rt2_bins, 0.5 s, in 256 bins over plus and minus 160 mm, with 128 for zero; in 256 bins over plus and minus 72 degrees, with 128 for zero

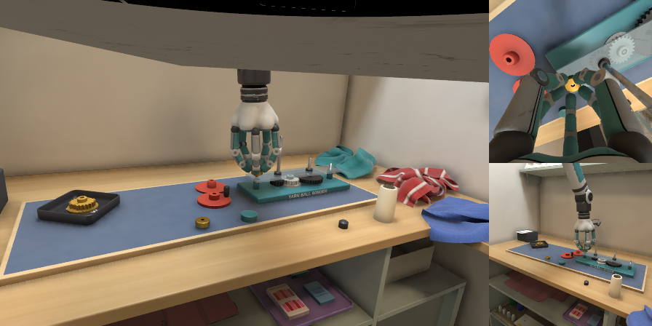R 659 95 88, 4 -8 -100, -85 -53 1, 24, tips 0 -19 146, 20 -7 147, 13 16 147, -11 16 147, -17 -5 146. Camera -28 182 289, 96 -8 -27, -7 -100 5

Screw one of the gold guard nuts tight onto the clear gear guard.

0 128 128 129 128 138 227 202 128 124 128 132 127 128 130 131 128 125 130 128 124 126 128
